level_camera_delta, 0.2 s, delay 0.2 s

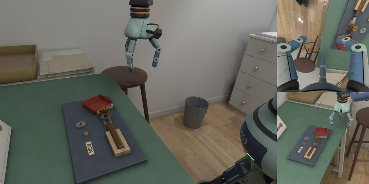R 7 219 613, 0 100 -1, -99 0 -10, 88, tips 0 -57 147, 43 25 147, -43 25 147. Base. Camera 396, 2 48 88, 100 -4 0

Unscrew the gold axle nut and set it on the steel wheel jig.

R471514471500585500467t500515497i483490485m517490485
